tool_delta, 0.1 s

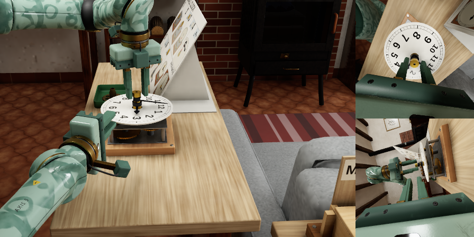R -139 395 760, 26 -1 96, -1 100 1, 14. L -95 396 915, 0 100 1, 90 -1 44, 30. Base. Camera 1304, 1 46 89, 100 -1 0

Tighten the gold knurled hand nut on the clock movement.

R500500500 L500499500500500448500 B500500500
